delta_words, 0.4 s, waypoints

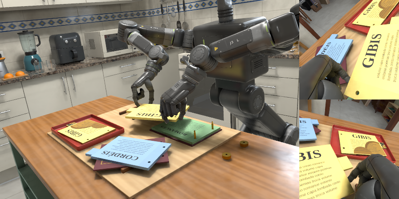R -59 319 1011, 7 94 -33, -95 -4 -30, 20, tips 14 23 124, 14 71 125, 7 44 67, -10 41 60, -21 41 54. L 43 320 823, -5 99 13, 95 0 30, 21, tips 14 -21 124, 14 -71 126, 7 -44 67, -10 -42 59, -21 -41 54. Base. Camera 395, -3 29 96, 99 12 0

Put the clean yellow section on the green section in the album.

R right 1 near 2 tipaway 0 close 15t502505499i501494499m500500500r500500500l500499500 L left 1 up 1 away 1 tipaway 0 close 15t504493499i501506499m500500501r500500500l500500500 B499503573
